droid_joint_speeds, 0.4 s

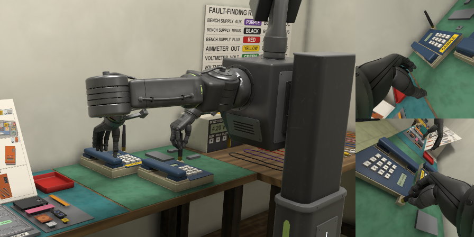R joints 96 38 -114 114 89 -33 -7, 428 -24 84, 0 -1 -100, 17 98 0, 5, tips 12 29 104, 20 46 105, 5 47 105, -9 35 47, -18 35 43. L joints 105 85 -118 134 52 -53 52, 424 289 117, 0 0 -100, -99 17 0, 60, tips 12 -3 105, 17 -75 105, 4 -76 106, -11 -76 102, -22 -76 91. Torso joints 695. Base. Camera -716 1120 526, 70 -68 -21, -69 -72 5

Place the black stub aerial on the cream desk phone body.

[-0.56, -0.15, 0.54, 0.42, -1.61, -1.61, 2.75, 1.00, 0.000, 0.000, 0.000, 0.000, 0.000, 0.000, 0.000, 0.000, 0.000, 0.000, 0.000, 0.000, 0.000, 0.000, 0.000, 0.03, 0.01, -0.04, 0.00, -0.01, 0.01, 0.00, 0.25, 0.000, 0.000, 0.000, 0.000, 0.000, 0.000, 0.000, 0.000, 0.000, 0.000, 0.000, 0.000, 0.000, 0.000, 0.000, 0.003, 0.000, 0.000, 0.000]
